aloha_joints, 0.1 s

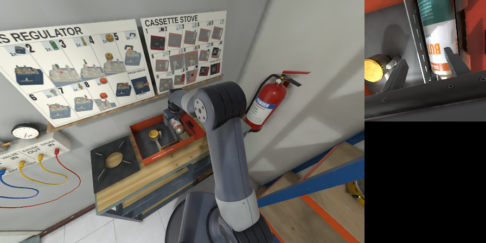R joints -36 45 71 7 55 166, 504 352 919, 8 18 -98, 73 -68 -6, 68. Torso joints 473. Base. Camera 18 172 1497, 65 15 -75, 23 -97 0
[-0.631, 0.779, 1.232, 0.121, 0.954, 2.895, 0.62, 0.473, 0.000, 0.000, 0.000]

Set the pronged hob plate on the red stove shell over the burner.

[-0.731, 0.753, 1.263, 0.077, 0.977, 2.911, 0.25, 0.473, 0.000, 0.000, 0.000]
